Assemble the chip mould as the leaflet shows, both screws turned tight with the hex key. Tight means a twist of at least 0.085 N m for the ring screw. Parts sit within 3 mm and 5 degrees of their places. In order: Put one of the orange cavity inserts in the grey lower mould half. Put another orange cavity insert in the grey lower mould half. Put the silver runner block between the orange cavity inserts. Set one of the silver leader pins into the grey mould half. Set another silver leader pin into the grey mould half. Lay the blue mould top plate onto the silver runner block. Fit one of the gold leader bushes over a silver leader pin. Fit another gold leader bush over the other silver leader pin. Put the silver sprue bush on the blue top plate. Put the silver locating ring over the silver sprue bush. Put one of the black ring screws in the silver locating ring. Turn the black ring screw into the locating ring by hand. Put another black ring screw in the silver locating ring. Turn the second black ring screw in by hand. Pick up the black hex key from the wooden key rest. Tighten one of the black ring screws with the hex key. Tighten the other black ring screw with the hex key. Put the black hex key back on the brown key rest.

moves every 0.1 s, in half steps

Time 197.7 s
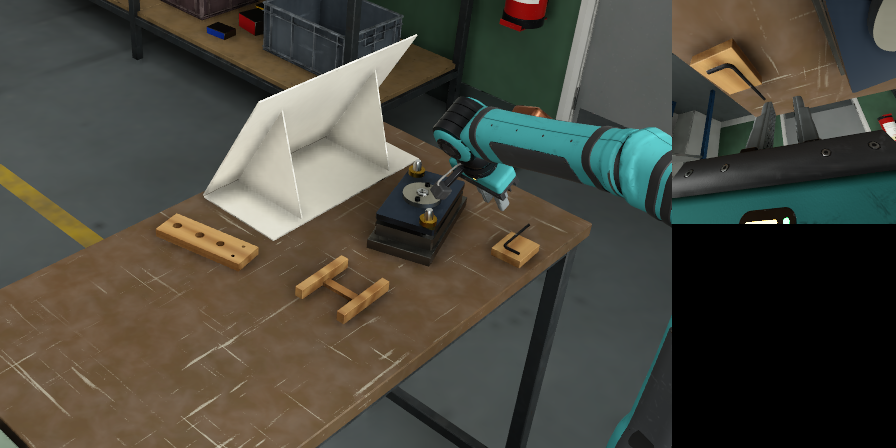C535 R589731607542582539431500572024

R569522474530482471500
R560526477529482472500
R545528482524486478500
R527528489518488484500
R514520494
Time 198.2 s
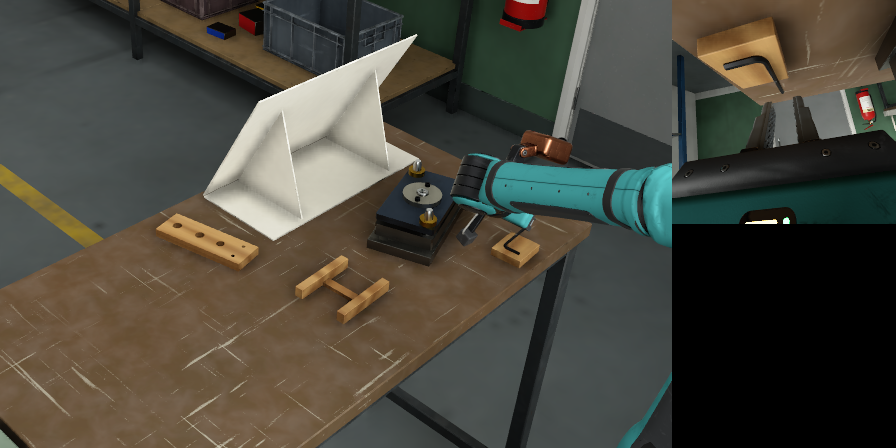C535 R599737604549565558423500564024

hold
hold
hold
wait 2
R506508506
R512518514
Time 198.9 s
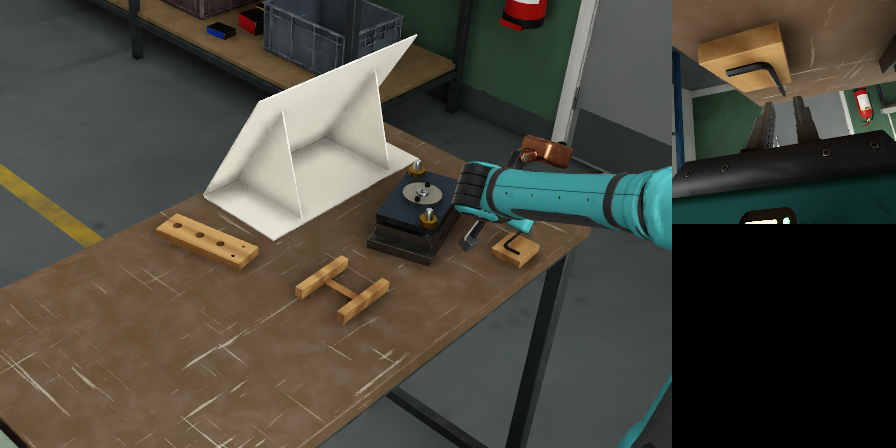C535 R600739604549565559423500564024

R515528517
R514530514
R510526507
R506520503
R501510499
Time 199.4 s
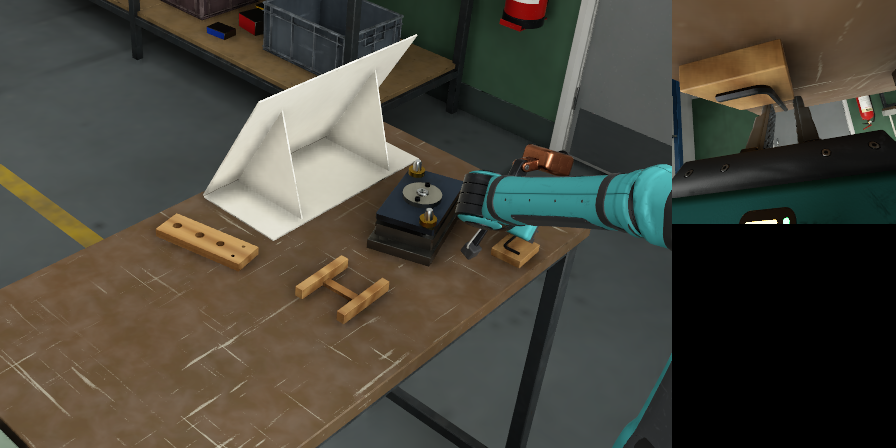C535 R602745607549565559423500564024

hold
hold
R501498499500500500476
hold
hold
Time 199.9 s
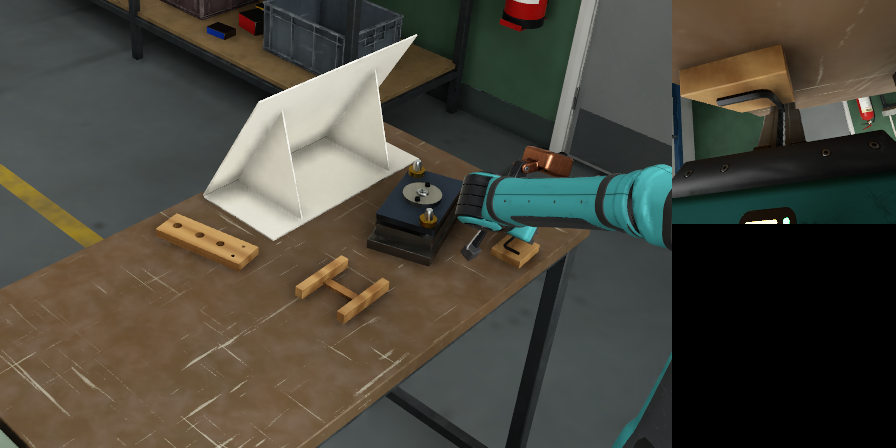C535 R602745607549565559423500564005

hold
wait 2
R500486497
R500474497
R497464497490500507500
R494460497482500516500
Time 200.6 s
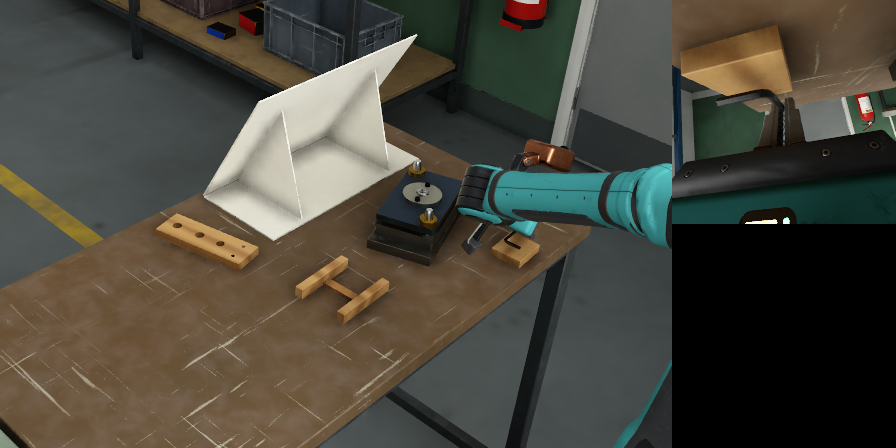C535 R602741607547567557423501564004

R486458500472500523500
R477456501468500528500
R469456504465500530500
R462460505464500532500
R459464508464500532500
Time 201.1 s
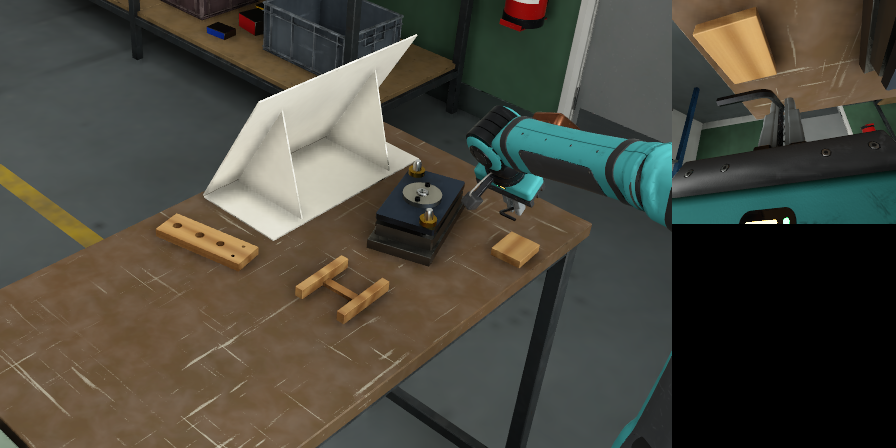C535 R596733607531587538423500564004

R455468509465500530500
R452472510464500529500
R449474510464500529500
R446476510462500531500
R445478511464500532500
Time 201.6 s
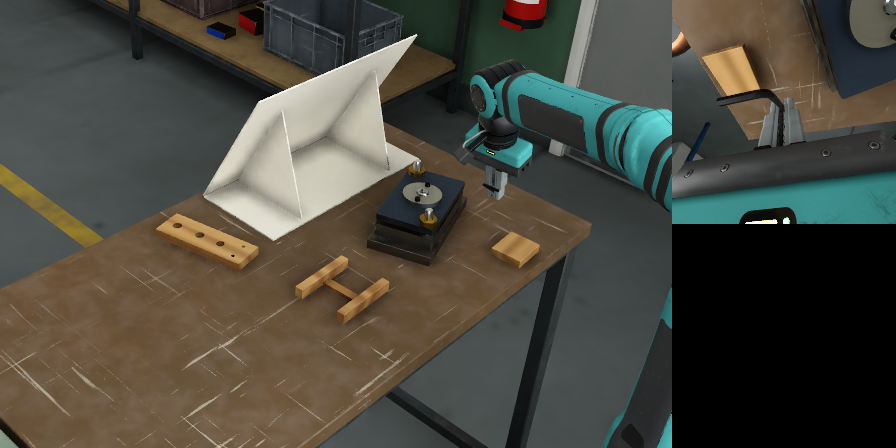C535 R585727610511599513423500564004

R445480511464500532500
R445482511464500532500
R445482511462500531500
R445482511462500531500
R444482513464500529500
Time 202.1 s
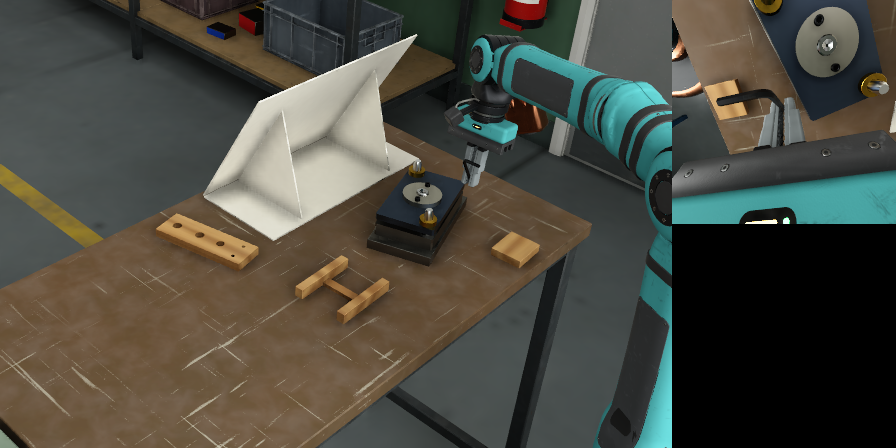C535 R573724613488598486423500563004

R442482511464500529500
R444482513464500532500
R444484513464500532500
R447486513462500531500
R447490513465500528500
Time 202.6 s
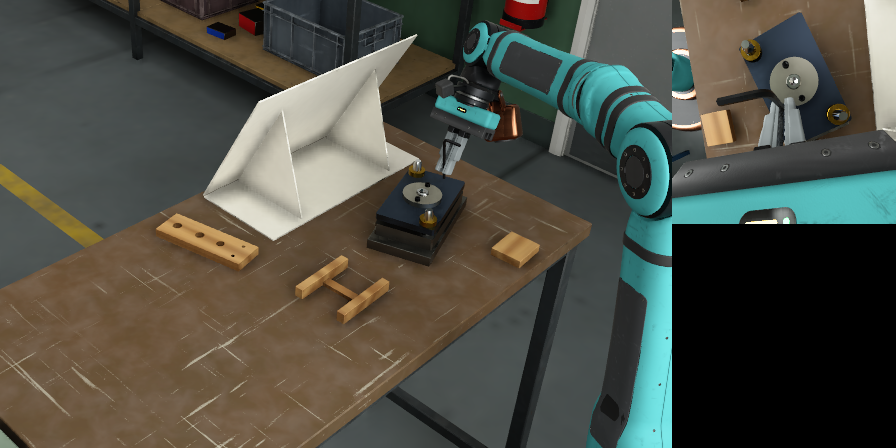C535 R561721616468586461422500563004

R458498509471500525500
R470504505478502520500
R484508499486502512500
R493508499
R497506497
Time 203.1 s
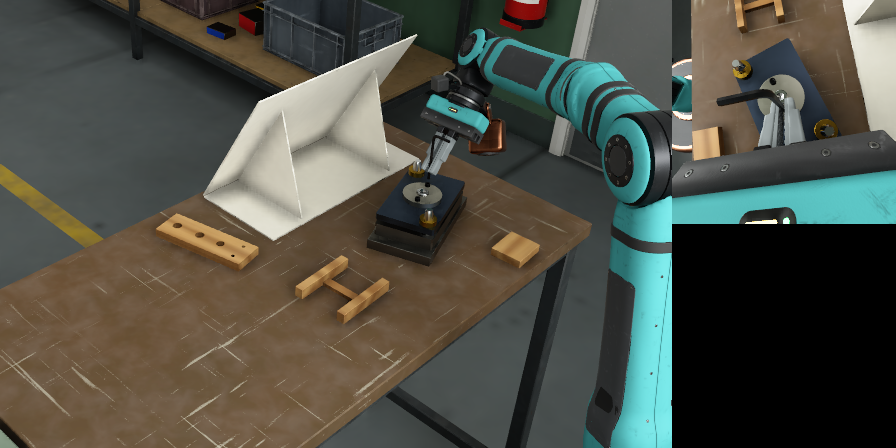C535 R555722617459577450423500564004

hold
hold
hold
R501502499
R501506499
R501508499
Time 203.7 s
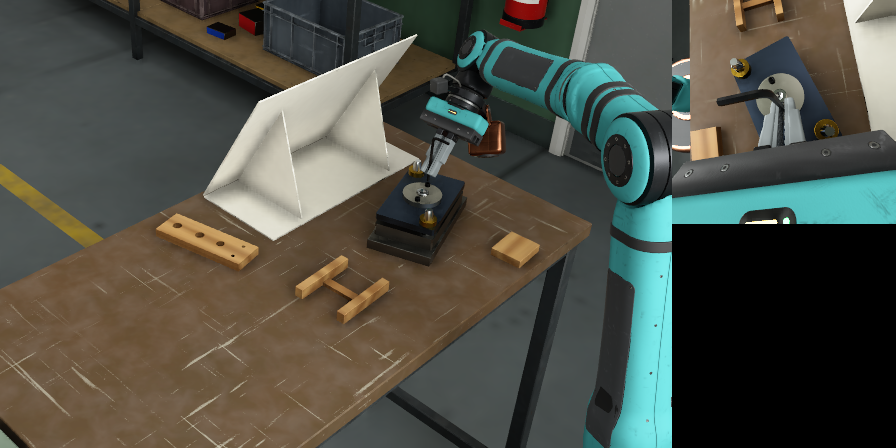C535 R555723617459577450423500564004

R501508499
R501506499
R501506499500502500500
R500502497500516500500
R499500499500532500500
